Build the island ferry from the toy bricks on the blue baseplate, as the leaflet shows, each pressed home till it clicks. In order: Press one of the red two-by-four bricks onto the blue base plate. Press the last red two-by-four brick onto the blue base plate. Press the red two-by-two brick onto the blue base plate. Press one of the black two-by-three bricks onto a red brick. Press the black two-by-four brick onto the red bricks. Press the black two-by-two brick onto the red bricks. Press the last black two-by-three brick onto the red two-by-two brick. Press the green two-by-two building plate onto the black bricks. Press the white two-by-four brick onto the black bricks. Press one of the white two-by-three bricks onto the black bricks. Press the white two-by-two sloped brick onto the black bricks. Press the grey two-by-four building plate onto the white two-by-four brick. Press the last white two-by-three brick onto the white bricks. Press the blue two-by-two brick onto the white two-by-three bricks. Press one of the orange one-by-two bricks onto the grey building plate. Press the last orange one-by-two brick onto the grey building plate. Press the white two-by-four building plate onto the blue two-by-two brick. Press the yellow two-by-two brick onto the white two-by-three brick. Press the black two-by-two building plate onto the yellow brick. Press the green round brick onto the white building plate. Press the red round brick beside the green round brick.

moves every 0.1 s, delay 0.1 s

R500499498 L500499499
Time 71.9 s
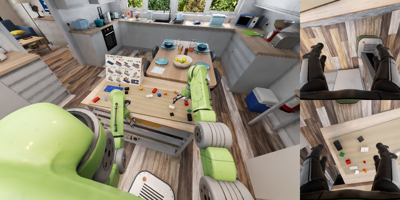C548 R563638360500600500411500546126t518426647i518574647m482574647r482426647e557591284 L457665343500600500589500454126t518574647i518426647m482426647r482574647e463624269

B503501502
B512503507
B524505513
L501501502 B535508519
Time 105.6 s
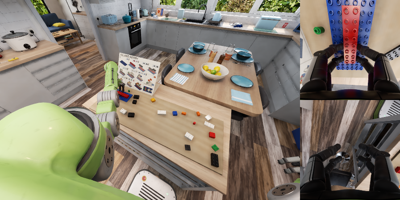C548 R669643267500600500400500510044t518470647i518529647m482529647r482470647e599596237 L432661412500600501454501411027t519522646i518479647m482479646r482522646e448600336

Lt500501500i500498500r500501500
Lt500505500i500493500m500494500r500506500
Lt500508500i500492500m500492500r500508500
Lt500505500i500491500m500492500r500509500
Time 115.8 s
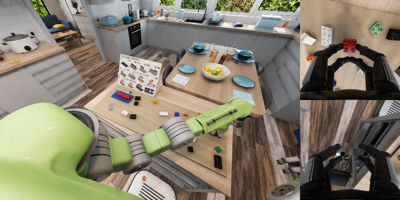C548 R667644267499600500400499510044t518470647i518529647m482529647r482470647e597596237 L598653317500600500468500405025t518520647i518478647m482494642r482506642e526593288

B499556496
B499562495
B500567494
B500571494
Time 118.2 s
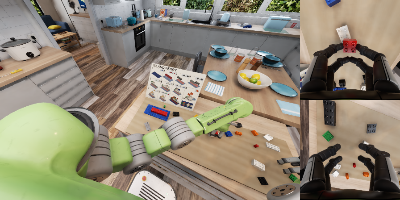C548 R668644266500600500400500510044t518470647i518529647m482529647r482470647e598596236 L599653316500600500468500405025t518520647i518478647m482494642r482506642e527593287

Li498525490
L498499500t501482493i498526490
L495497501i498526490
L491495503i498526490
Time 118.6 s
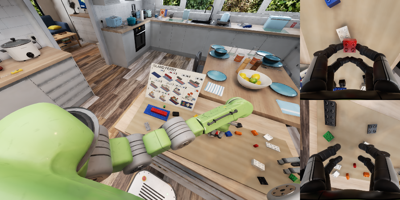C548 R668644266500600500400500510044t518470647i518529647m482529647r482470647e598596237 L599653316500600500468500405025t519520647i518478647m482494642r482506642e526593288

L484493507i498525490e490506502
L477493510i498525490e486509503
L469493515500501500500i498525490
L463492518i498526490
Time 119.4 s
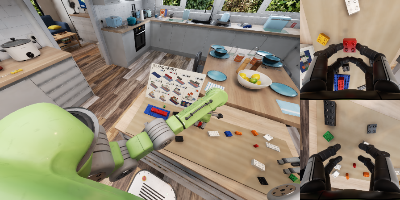C548 R668644266500600500400500510044t518470647i518529647m482529647r482470647e598596237 L575648329502600501467501406025t519520647i518478647m482494642r482506642e510599289

Re501499501 L446500527499502501500i499525490e472510506
L446500527i499526490
L446500528500501501500i499526490
L447500528500501501500i499525490
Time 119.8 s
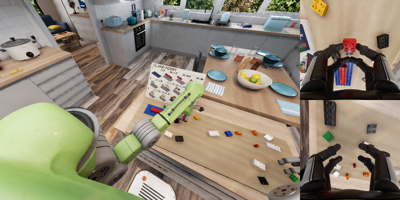C548 R668643266500600500400500510044t518470647i518529647m482529647r482470647e598595237 L554647340502600500465501406025t519520647i518478647m482494642r482506642e497602291

L447500527500502501500i499525490
L447500527i499525490
L447500527500501501500i499526490
L447500527500501501500
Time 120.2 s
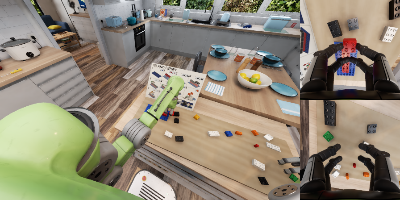C548 R668643266500600500400500510044t518470647i518529647m482529647r482470647e598595237 L533647352501600500463500407025t519520647i518478647m482494642r482506642e487604292

L447500526
L448499526501501501500
L451502525
L456505522500501501500
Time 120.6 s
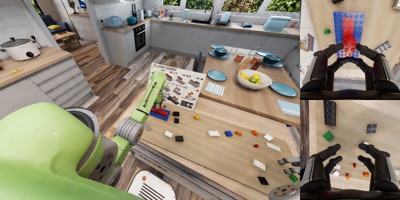C548 R668643266500600500400500510044t518470647i518529647m482529647r482470647e598595236 L512647363501600500461500408025t519520647i518478647m482494642r482506642e480605295

L464509518500501501500
L471512514
L479515510
L486515506
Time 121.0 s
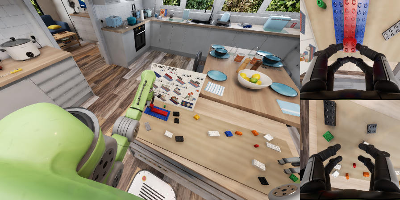C548 R668643266500600500400500510044t518470647i518529647m482529647r482470647e599595236 L497652370500600500460500408025t519520647i518478647m482494642r482506642e475608299

L493514502
L497512500
L499508499
L500503499
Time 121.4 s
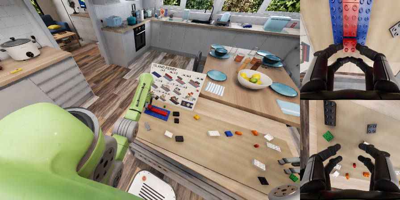C548 R668643266500600500400500510044t518470647i518529647m482529647r482470647e599595236 L495657371500600500461500408025t519520647i518478647m482494642r482506642e474610299

L500501499
hold
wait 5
L500500499
hold
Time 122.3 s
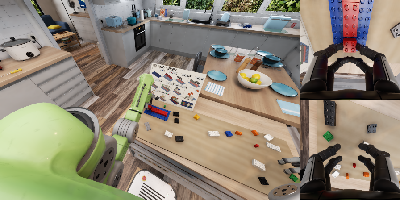C548 R668643266500600500400500510044t518470647i518529647m482529647r482470647e598595236 L496658371500600500461500408025t519520647i518478647m482494642r482506642e474611299

hold
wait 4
L499500499500501500500
L500501499
L501502499500501500500
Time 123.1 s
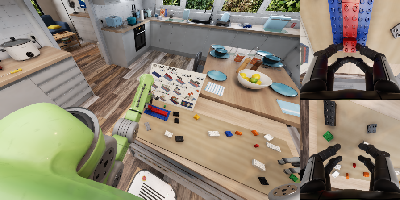C548 R668643266500600500400500510044t518470647i518529647m482529647r482470647e598595236 L496658371500600500460500408025t519520647i518478647m482494642r482506642e474611299

L501502499500501499500
L500502499
L499502499500501500500
Le501512502
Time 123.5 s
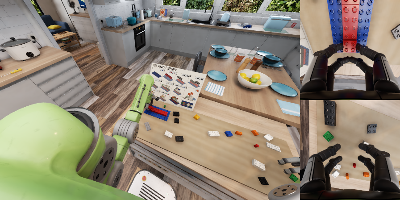C548 R668643266500600500400500510044t518470647i518529647m482529647r482470647e598595236 L497659371500600500459500409025t519520647i518478647m482494642r482506642e474612298

L499501499
L499501499
hold
Le500507501
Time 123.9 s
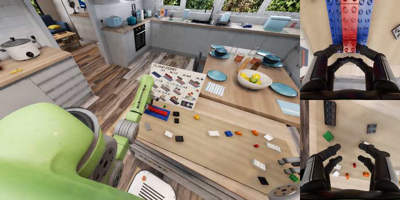C548 R668643266500600500400500510044t518470647i518529647m482529647r482470647e598595236 L497660371500600500458500409025t519519647i518478647m482494642r482506642e474614299

L499500499
hold
hold
L499500500
L499501500
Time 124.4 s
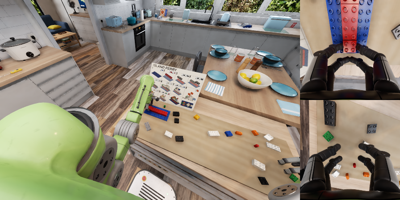C548 R668643266500600500400500510044t518470647i518529647m482529647r482470647e598595236 L497660371500600500458500409025t519519647i518478647m482494642r482506642e474614299

L499502500
L499503499
L499506499
L499510499
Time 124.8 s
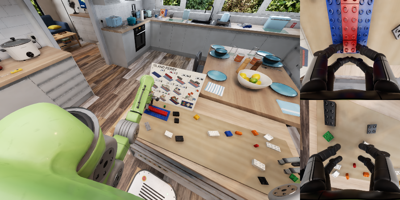C548 R668643266500600500400500510044t518470647i518529647m482529647r482470647e599595237 L497660371500600500458500409025t519519647i518478647m482494642r482506642e474615299

L498512499
L499512499
L499512499t499482493i501526490m500509496
Lt499481493i500527489m500509495r500491495
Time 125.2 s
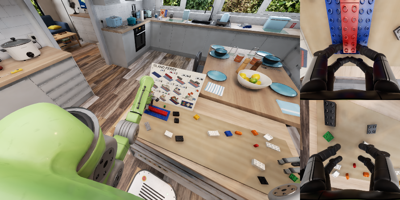C548 R669643267500600500400500510044t518470647i518529647m482529647r482470647e599595238 L497661372501600501458501409025t519519646i518478647m482494642r482506642e474616300

Li500528489m500510495r500490495
Lt500479492i500529488m500511494r500489494
Lm500512494r500488494
hold
Lt500484495i500523492m500509496r500491496
L498508499t500494499i500508498m500503499r500497499
L498504499t500501500i500500501m500499500r500501500
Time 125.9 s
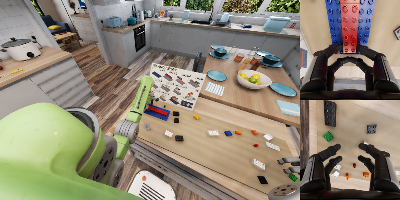C548 R669643267500600500400500510044t518470647i518529647m482529647r482470647e599595238 L497661372501600500458501409025t519520646i518478646m482494642r482505642e474615300

L499502499t500501500i500499500m500499500r500501500
L499500499t500502500i500499500m500498500r500502500
Lt500502500i500497500m500498500r500502500
Lt500505500i500494500m500492501r500508501
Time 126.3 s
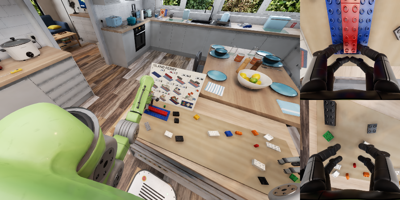C548 R668643266500600500400500510044t518470647i518529647m482529647r482470647e599595237 L497661371500600500458500409029t519522647i518477646m482492642r482507642e474615299

Lt500510500i500489500m500483503r500517503
Lt499510500i500488500m500483503r500518503
Lt499503500i500490500m500487503r500514503
Lt500499500i500499500m500493501
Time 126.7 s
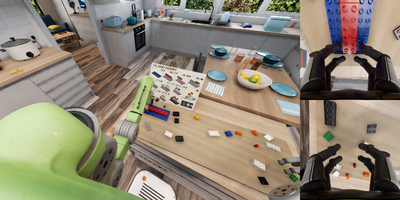C548 R668643266500600500400500510044t518470647i518529647m482529647r482470647e599595237 L497661371500600500458500409047t519531647i518468646m482478645r482522645e474615299

Lt500498500i500504500m500496501r500504501
Li500505500
Li500504500
L499496499m500499500
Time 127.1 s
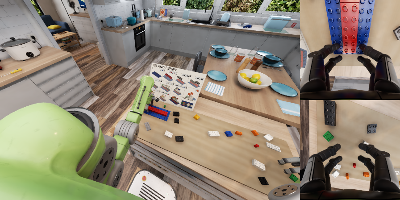C548 R668643266500600500400500510044t518470647i518529647m482529647r482470647e598595236 L497661371500600500458500409046t518530647i518468646m482471647r482529647e474615299

L499493499
L499489499
L501487497
L505484493500498500500
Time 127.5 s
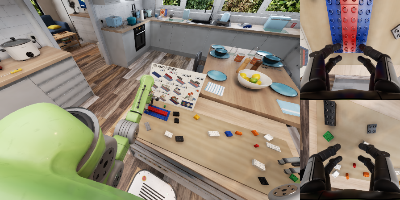C548 R668643266500600500400500510044t518470647i518529647m482529647r482470647e598595236 L497658371500600500458500409044t518530647i518470646m482470647r482530647e474613299

L509485487500497500500e503493494
L515486481500496500500e504495490
L520488474500496500500
L526493467499494500500
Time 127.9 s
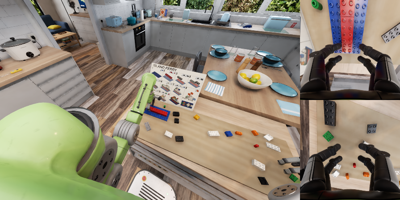C548 R668644266500600500400500510044t518470647i518529647m482529647r482470647e598595236 L501653366500600501462500408044t518530647i518470646m482470647r482530647e475611296

L531497462499493500500e505501478
L535499458499492499500
L536500456499492499500
L537500455499491500500
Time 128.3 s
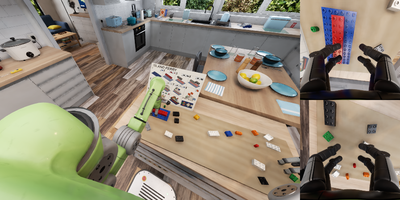C548 R668643266500600500400500510044t518470647i518529647m482529647r482470647e598595237 L513651351500600501470501405044t518530647i518470646m482470647r482530647e477610287

L537502455499491500500
L537502455499492499500
L537502455499492499500
L535502456499492499500
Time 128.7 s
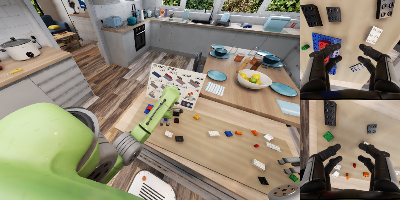C548 R668643266500600500400500510044t518470647i518529647m482529647r482470647e598595237 L531651331500600501483501401044t518530647i518470646m482470647r482530647e479611277

L533503459499492500500
L529504464499493500500
L524504470500494499500
L517505478500496499500
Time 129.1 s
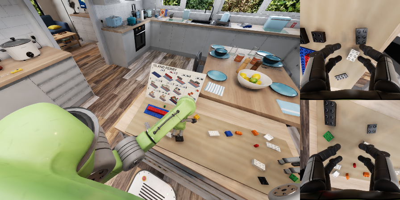C548 R668643266500600500400500510044t518470647i518529647m482529647r482470647e598595237 L543652317499600500493500400044t518530647i518470646m482470647r482530647e481611275

L512506484499497499500
L506505491
L502504496
hold
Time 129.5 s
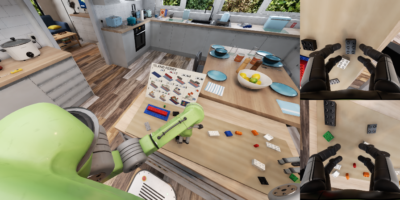C548 R668643266500600500400500510044t518470647i518529647m482529647r482470647e598595237 L549655310500600500498500400044t518530647i518470646m482470647r482530647e483611274

hold
hold
L499500499
L500501499
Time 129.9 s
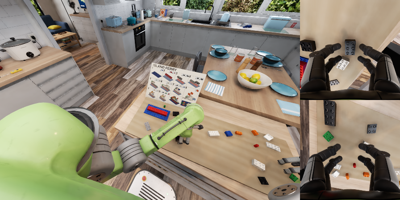C548 R668643266500600500400500510044t518470647i518529647m482529647r482470647e598595237 L549655309500600500498500400044t518530647i518470646m482470647r482530647e483612273

L500504499
L500507499501499500500
L500509499
L499510499
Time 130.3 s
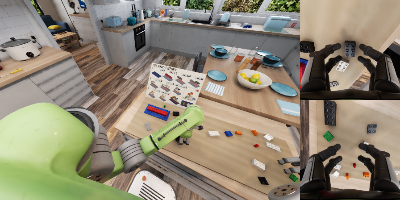C548 R668643266500600500400500510044t518470647i518529647m482529647r482470647e598595237 L549658309500600501498501400044t518530647i518470646m482470647r482530647e483612273

L499510499
L498510499t500497500i500502500m500503500r500497500
L498507499t500492500i500508500m500508500r500492500
L498504500t500488500i500512500m500512500r500488500
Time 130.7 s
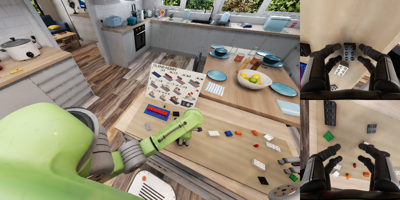C548 R668643266500600500400500510044t518470647i518529647m482529647r482470647e598595237 L549662309500600501498501400041t518528647i518471646m482472647r482528647e483615273

L499502500t500495500i500505500m500504500r500496500
Lt500493498i500510497m500511497r500489497
Lt500483493i500524490m500525490r500475489
Lt500474488i500536482m500537481r500463481
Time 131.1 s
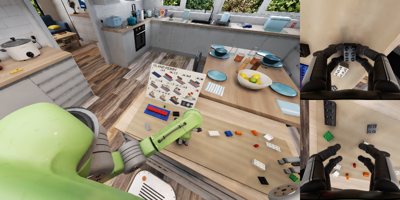C548 R668643267500600500400500510044t518470647i518529647m482529647r482470647e598595237 L549663309500600501499501400027t518521647i518478646m482478646r482521646e483615273

Lt500474487i500536481m500537480r500463480
Li500536481
Lm500537480
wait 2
L498496500
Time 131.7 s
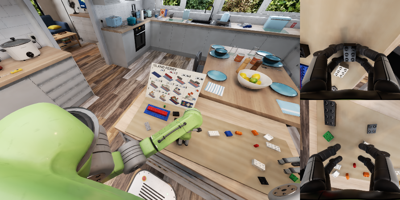C548 R668643266500600500400500510044t518470647i518529647m482529647r482470647e598595237 L549663309500600501498501400025t518520646i518479646m482479646r482520646e483615273

L497493502500501500500
L495487508500502500500
L493483514500504500500
L491479523500506499500
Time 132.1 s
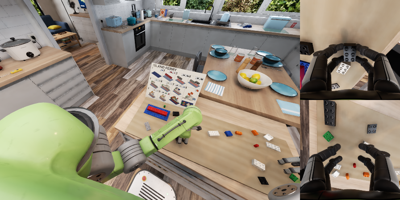C548 R668643266500600500400500510044t518470647i518529647m482529647r482470647e598595237 L548659311500600501496501400025t518520646i518479646m482479646r482520646e483614273

L487480531500507500500
L484481540500509500500
L481483546500511500500
L480489550500512500500
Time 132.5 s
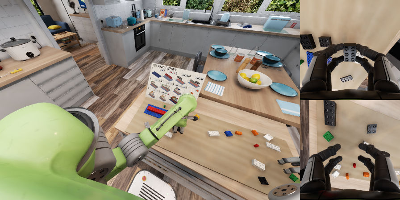C548 R668643266500600500400500510044t518470647i518529647m482529647r482470647e598595237 L542651328501600500483500401025t518520646i518479646m482479646r482520646e485609281

L479495551500513501500
L480501547501512501500
L483504542501510500500
L486506533501508500500
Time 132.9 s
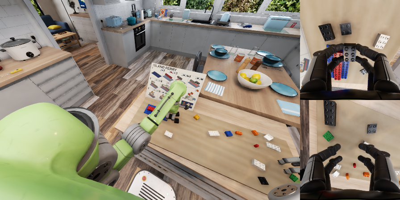C548 R668643266500600500400500510044t518470647i518529647m482529647r482470647e598595236 L536650345500600499468499405025t518520646i518479646m482479646r482520646e487608288

L489506525501507500500
L492506516
L495505509501502499500
L497503503
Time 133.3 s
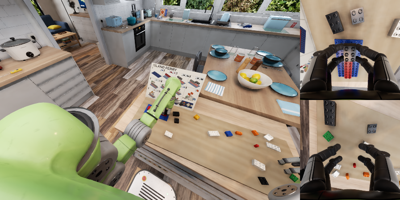C548 R668643266500600500400500510044t518470647i518529647m482529647r482470647e598595236 L532653355500600499461499408025t518520646i518479646m482479646r482520646e487611295

L499501500
L499500499501500500500
hold
hold
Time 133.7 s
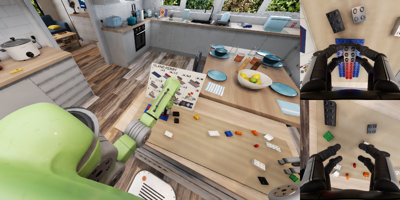C548 R668643266500600500400500510044t518470647i518529647m482529647r482470647e598595237 L532653355500600500460500408025t518520646i518479646m482479646r482520646e487611295

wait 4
L499500500500501500500
L500502500
L500502499
L500502499500501500500
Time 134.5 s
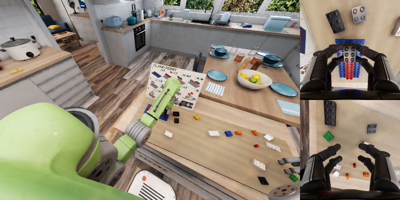C548 R668643266500600500400500510044t518470647i518529647m482529647r482470647e598595236 L532654355500600500459500409025t518520646i518479646m482479646r482520646e488612295

L499502499
L499502500
L499502500
L499502500
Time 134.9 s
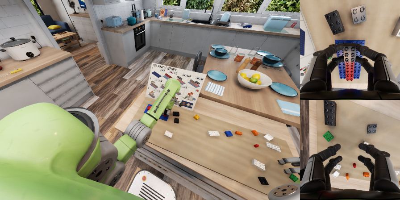C548 R668643266500600500400500510044t518470647i518529647m482529647r482470647e598595237 L532655355500600500459500409025t518520646i518479646m482479646r482520646e488612295

L498501499
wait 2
L499500499
hold
L499500500
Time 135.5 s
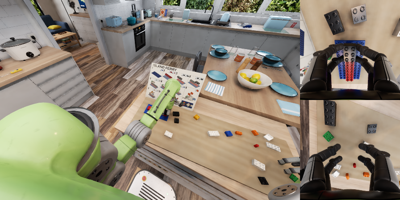C548 R668643266500600500400500510044t518470647i518529647m482529647r482470647e598595237 L532656355500600500459500409025t518520646i518479646m482479646r482520646e488612295

hold
L499501500
L499502500
L499503499
L499506499
L499509499
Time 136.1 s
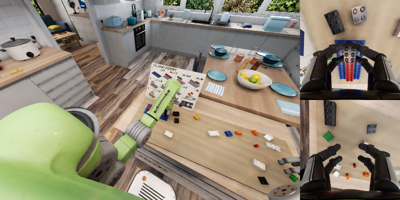C548 R668643266500600500400500510044t518470647i518529647m482529647r482470647e598595237 L533656356500600501459500409025t518520646i518479646m482479646r482520645e488613296

L498511499
L499512500
hold
hold
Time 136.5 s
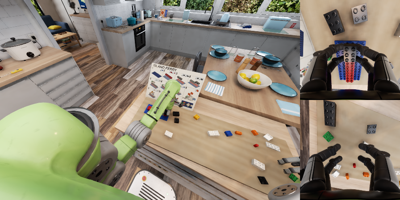C548 R669643267500600500400500510044t518470647i518529647m482529647r482470647e599595238 L533657356500600501459501409025t518520645i518479645m482480645r482521645e488614296

hold
L498508499t500480492i500528488m500528487r500471487
L498505499t500493498i500510497m500510497r500489497
L498502499t500501500i500500501m500500501r500500501
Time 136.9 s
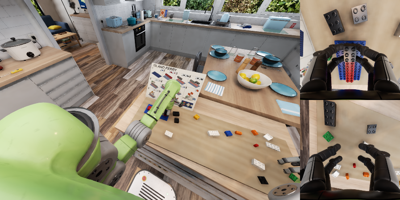C548 R669643267500600500400500510044t518470647i518529647m482529647r482470647e599595237 L533657356500600501459501409026t518521646i518479645m482479645r482521646e488613296

L499501499t500501500i500499500m500499500r500501500
Lt500501500i500499500m500499500r500501500
Lt500501500i500498500m500498500r500501500
L498500499t500505500i500495500m500494500r500505500
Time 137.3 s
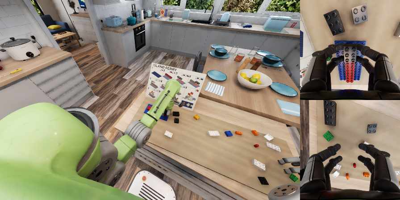C548 R668643266500600500400500510044t518470647i518529647m482529647r482470647e598595237 L533657355500600500459500409030t518523646i518477646m482477646r482524646e488613295

Lt500507500i500493500m500492500r500507500
Li500495500m500494500r500505500
Lt500502501i500497501
hold
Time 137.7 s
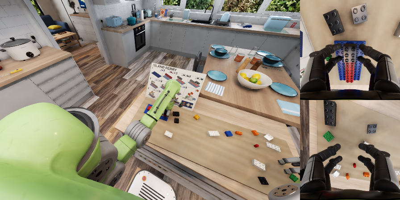C548 R668643266500600500400500510044t518470647i518529647m482529647r482470647e598595237 L532657355500600500459500409043t518530646i518470646m482470646r482530646e488613295

hold
R500499496500501500500 L499496499
R502499492500502500500 L498492499
R506500485500503500500 L496486501500499499500m500500501
R510502478500504500500 L492480504500497499500
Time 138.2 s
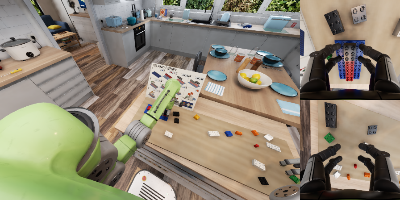C548 R670643263500600500401500512044t518470647i518529647m482529647r482470647e599595235 L532654355500600500459500409043t518529647i518470647m482470646r482530646e487611295

R514506470500506499500 L486473508500494500500
R516510466500508499500 L480468512500492500500
R516514465500508500500 L472467516500488500500
R516515467500507500500e511503488 L465470519500485500500
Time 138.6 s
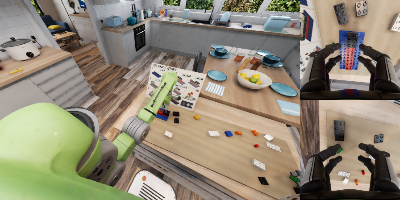C548 R676648250499600500402499522044t518470647i518529647m482529647r482470647e603597230 L525642360501600501470501405043t518529647i518470647m482470647r482530646e485603298

R512515473500506499500 L458476522500483500500
R508514480500505499500 L452481523500481500500
R503512489 L449490521499480501500
R502506495 L448494520500480501500
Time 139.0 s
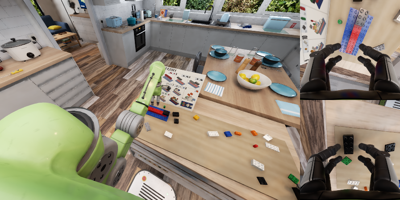C548 R681655242499600501404499528044t518470647i518529647m482529647r482470647e605600227 L509636369501600500492500400043t518529647i518470647m482470647r482530646e480598300

L447498517500480500500
R499500499 L446499514500479500500e482500505
Re500500501 L445500511500479501500e482504506
L445500509500480501500e482503505
